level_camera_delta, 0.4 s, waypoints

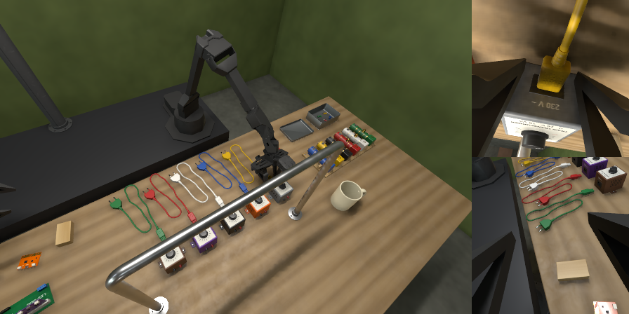R -528 566 267, 84 43 33, 40 -8 -91, 66. L 197 755 484, 21 92 -33, 83 1 56, 45. Camera 782, 6 79 61, 100 -8 0

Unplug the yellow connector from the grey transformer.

R500500500 L501500500500500500470
